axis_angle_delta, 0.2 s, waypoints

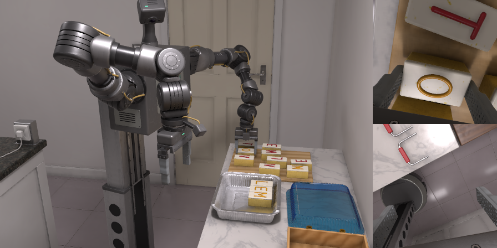R 412 -480 419, 0 0 -100, 0 -100 0, 110. L 281 476 49, 0 0 -100, 96 28 0, 81. Base. Camera 910 -1368 932, -43 83 -35, 89 45 -3

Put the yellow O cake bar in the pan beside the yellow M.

right position: 0.0 0.0 0.0
left position: -0.1 0.0 1.9; gripper: 8.0
base: 0.0 0.0 0.0
